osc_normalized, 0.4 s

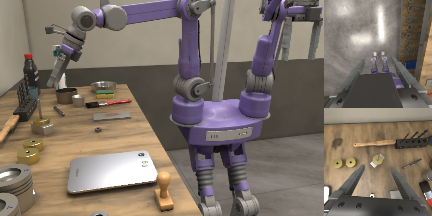R 97 -729 190, -8 -49 -87, -99 17 0, 80. L 414 -8 286, 0 0 -100, 0 -100 0, 80. Camera 1101 -592 383, -93 23 -30, 24 97 0

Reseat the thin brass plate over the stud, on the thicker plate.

done
